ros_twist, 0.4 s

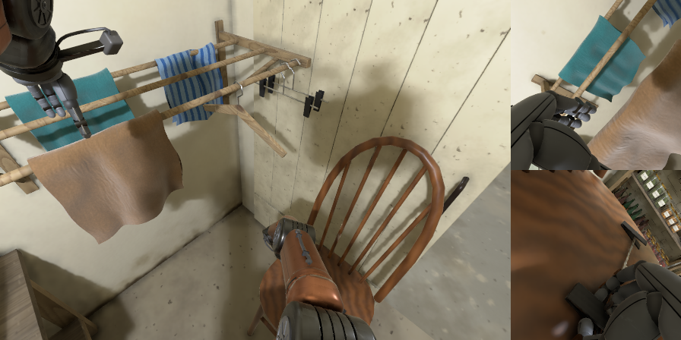R 260 -485 583, 0 1 -100, -100 0 0, 13, tips 14 20 91, 15 54 92, 5 37 62, -8 34 56. L 500 -92 1372, 0 0 -100, -100 0 0, 81, tips 13 10 103, 18 -89 104, 3 -89 105, -11 -90 102. Head -44 43. Camera 40 -58 1589, 53 -51 -68, -70 -72 0

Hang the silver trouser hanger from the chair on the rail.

right_twist: {linear: {x: 0.000, y: 0.000, z: -0.001}, angular: {x: 0.00, y: 0.00, z: 0.00}}
right_gripper: {position: 0.000}
right_thumb: {thumb_x: 0.002, thumb_y: 0.029, thumb_z: -0.013}
right_index: {index_x: 0.007, index_y: -0.026, index_z: -0.016}
right_middle: {middle_x: 0.000, middle_y: 0.001, middle_z: -0.006}
right_ring: {ring_x: 0.000, ring_y: -0.001, ring_z: -0.004}
left_twist: {linear: {x: 0.000, y: 0.000, z: 0.000}, angular: {x: 0.00, y: 0.00, z: 0.00}}
left_gripper: {position: 0.081}
left_thumb: {thumb_x: 0.000, thumb_y: 0.000, thumb_z: 0.000}
left_index: {index_x: 0.000, index_y: 0.000, index_z: 0.000}
left_middle: {middle_x: 0.000, middle_y: 0.000, middle_z: 0.000}
left_ring: {ring_x: 0.000, ring_y: 0.000, ring_z: 0.000}
head: {pan: 0.00, tilt: 0.00}
